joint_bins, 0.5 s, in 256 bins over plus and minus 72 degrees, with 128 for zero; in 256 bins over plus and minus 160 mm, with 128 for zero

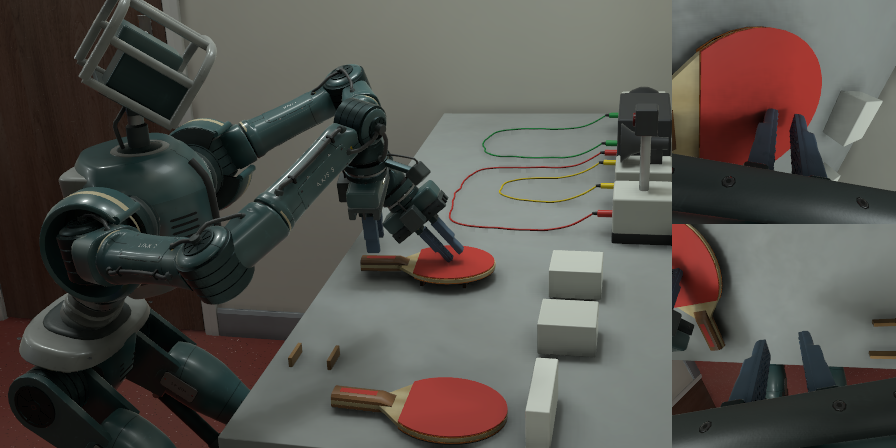R joints 98 30 -67 87 105 -104 58, 469 -91 154, -2 26 -97, 9 -96 -26, 30. L joints 115 32 -113 109 -114 69 -2, 548 122 49, 64 5 -76, 76 6 65, 14. Torso joints 174. Base. Camera 871 -1484 723, -30 89 -35, 95 29 -7

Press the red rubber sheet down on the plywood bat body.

128 128 128 127 128 128 128 69 126 127 127 126 127 127 127 33 128 128 128 128
